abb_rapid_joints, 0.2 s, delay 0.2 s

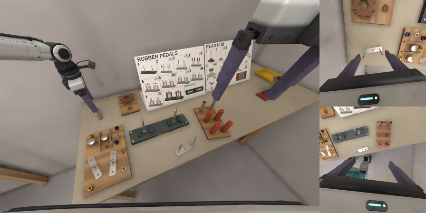R joints 150 48 -117 113 -48 95 -122, 342 -214 323, 0 0 -100, 0 -100 0, 128. L joints -60 141 36 77 123 -65 -37, 540 348 88, 0 0 -100, -83 -55 0, 96. Torso joints 380. Base. Head -1 48. Camera 149 -1 497, 67 -1 -75, -2 -100 0
T_ROB_R: MoveAbsJ [149.6,47.6,-116.8,112.9,-47.9,94.9,-122.3], vmax, fine, tool0;
T_ROB_R: g_MoveTo 128.0;
T_ROB_L: MoveAbsJ [-60.1,141.4,35.5,77.3,123.2,-64.6,-36.6], vmax, fine, tool0;
T_ROB_L: g_MoveTo 96.0;
Set_torso [380.3];
Set_base [0.0,0.0,0.0];
Set_head [-0.9,48.2];

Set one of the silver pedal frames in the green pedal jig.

T_ROB_L: MoveAbsJ [-61.4,141.4,35.4,77.4,122.7,-63.1,-36.4], vmax, fine, tool0;
